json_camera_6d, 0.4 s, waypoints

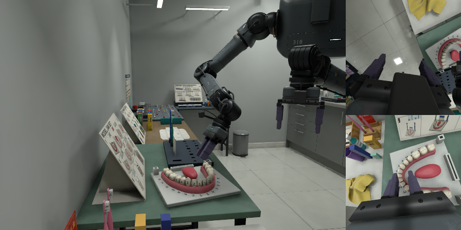R 112 156 891, -54 84 -8, -25 -8 97, 27. L 387 37 713, 1 98 18, -86 -9 50, 94. Base. Camera 467, -1 -98 -18
{"right": {"position": [0.112, 0.156, 0.891], "rotation": [-0.801, -0.544, -0.251, -0.251, -0.076, 0.965], "gripper": 0.027}, "left": {"position": [0.387, 0.037, 0.713], "rotation": [-0.508, 0.160, -0.847, -0.862, -0.086, 0.500], "gripper": 0.094}, "base": [0.000, 0.000, 0.000]}

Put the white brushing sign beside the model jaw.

{"right": {"position": [0.103, 0.132, 0.991], "rotation": [-0.865, -0.477, 0.154, 0.175, -0.001, 0.985], "gripper": 0.032}, "left": {"position": [0.387, 0.037, 0.713], "rotation": [-0.508, 0.160, -0.847, -0.862, -0.085, 0.500], "gripper": 0.094}, "base": [0.000, 0.000, 0.000]}
